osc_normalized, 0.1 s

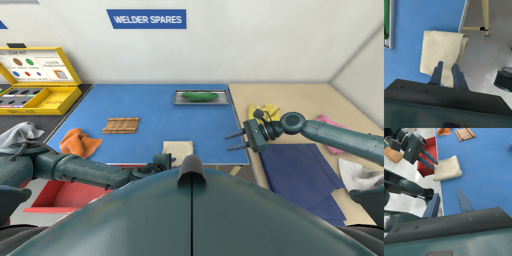R 370 -144 910, 1 82 -57, 100 -1 1, 41. L 316 78 836, 57 -22 -79, -81 0 -59, 25. Base. Head 0 52. Camera 105 0 1337, 62 0 -78, 0 -100 0

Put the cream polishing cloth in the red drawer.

[0.000, 0.000, 0.000, 0.000, 0.000, 0.000, 0.26, -0.037, 0.001, 0.002, 0.000, 0.000, -0.006, 0.39, 0.000, 0.000, 0.000, 0.000, 0.000]
